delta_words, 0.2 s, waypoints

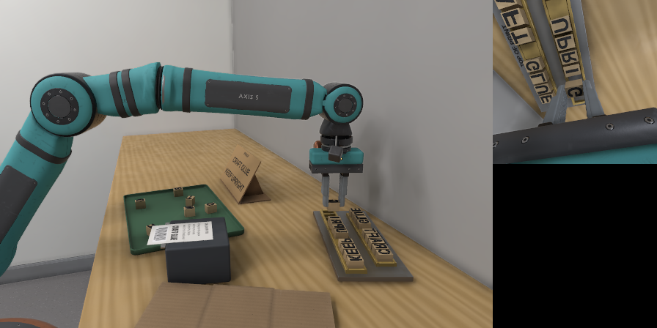R 195 304 761, 0 100 0, -100 0 3, 25. Base. Camera 1191, 0 27 96, 100 2 0

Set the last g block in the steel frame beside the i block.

R down 8 away 1 tipaway 0 close 25 B500500500
